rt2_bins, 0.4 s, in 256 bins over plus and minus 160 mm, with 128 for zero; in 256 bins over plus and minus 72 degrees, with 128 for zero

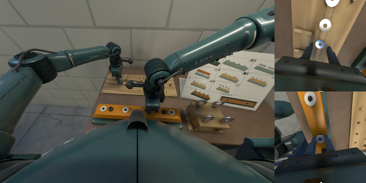R 301 -53 961, 0 0 -100, 100 -6 0, 29. L 558 121 892, 0 0 -100, -100 6 0, 46. Base. Head 0 52. Camera 104 0 1337, 62 0 -79, 0 -100 0

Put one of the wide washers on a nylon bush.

0 128 128 122 128 128 128 209 128 128 112 128 128 128 149 128 128 128 128 128
